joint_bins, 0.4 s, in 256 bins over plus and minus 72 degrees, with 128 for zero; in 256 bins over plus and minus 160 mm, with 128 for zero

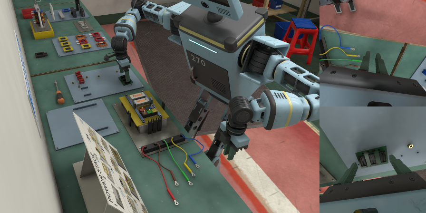R joints 106 95 -105 127 81 -76 48, 286 -441 39, -11 2 -99, -26 -97 1, 93. L joints 127 78 -106 120 -90 86 23, 403 390 143, 1 0 -100, 32 95 0, 17. Torso joints 431. Base. Camera 1088 751 911, -53 -59 -61, -76 65 3

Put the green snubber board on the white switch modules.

124 126 125 126 125 133 129 216 128 128 128 128 128 128 128 40 128 128 128 128
